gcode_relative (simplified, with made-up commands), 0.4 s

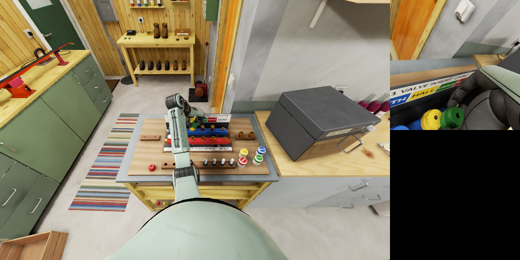R 713 88 1036, -1 1 -100, 66 -75 -1, 32, tips 19 30 148, 31 81 150, 8 81 150, -13 52 67. Base. Head 7 49. Camera 107 10 1680, 65 8 -75, 12 -99 0

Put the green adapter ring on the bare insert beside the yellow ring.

G91 G1 X21.9 Y-45.1 Z-11.5 A-0.2 B-0.2 C0.1 S17.3
